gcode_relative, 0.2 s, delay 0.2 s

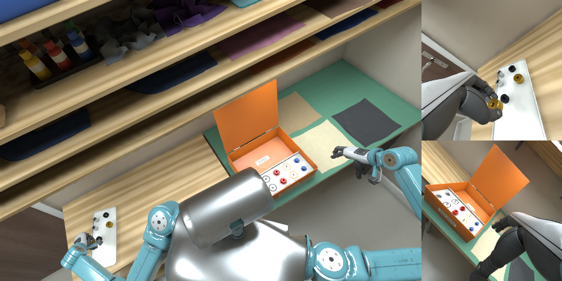R 470 -327 263, 0 0 -100, 63 78 0, 96, tips 15 -12 123, 21 106 124, 4 106 125. L -84 684 86, 0 0 -100, -44 -90 0, 22, tips 14 -28 124, 22 -63 126, 4 -65 125. Base. Camera -56 -77 1178, 48 29 -83, 29 -94 -16

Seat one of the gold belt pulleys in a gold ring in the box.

T2 G91 G1 X42.0 Y-15.1 Z7.7 A-0.3 B-0.3 C-4.0 S7.1
